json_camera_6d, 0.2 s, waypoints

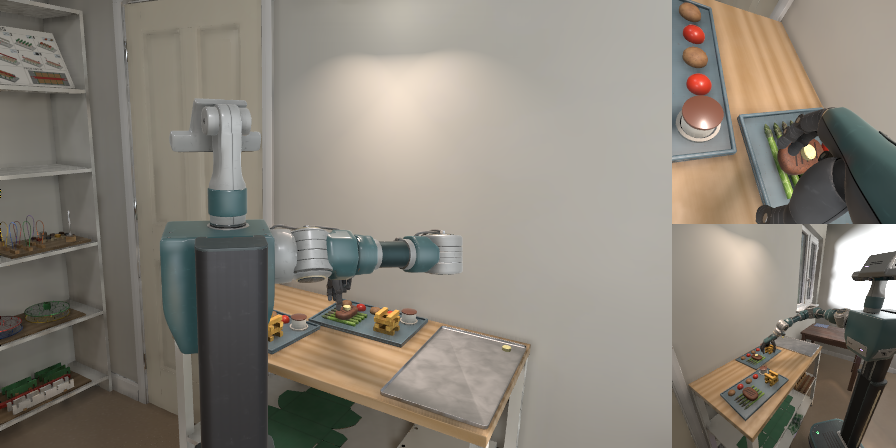R -2 245 1573, -6 97 22, -25 -23 94, 61, tips 15 9 124, 23 84 125, 7 85 126, -10 40 66, -22 39 59. Base. Camera 691, 3 -98 -22
{"arm": {"position": [-0.002, 0.245, 1.573], "rotation": [-0.966, 0.003, -0.257, -0.250, -0.230, 0.940], "gripper": 0.061, "thumb": [0.015, 0.009, 0.124], "index": [0.023, 0.084, 0.125], "middle": [0.007, 0.085, 0.126], "ring": [-0.010, 0.040, 0.066], "little": [-0.022, 0.039, 0.059]}, "base": [0.000, 0.000, 0.000]}

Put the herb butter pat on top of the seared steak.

{"arm": {"position": [0.064, 0.249, 1.562], "rotation": [-0.996, -0.031, -0.086, -0.077, -0.230, 0.970], "gripper": 0.062, "thumb": [0.015, 0.009, 0.124], "index": [0.023, 0.085, 0.125], "middle": [0.007, 0.085, 0.126], "ring": [-0.010, 0.040, 0.066], "little": [-0.022, 0.039, 0.059]}, "base": [0.000, 0.000, 0.000]}
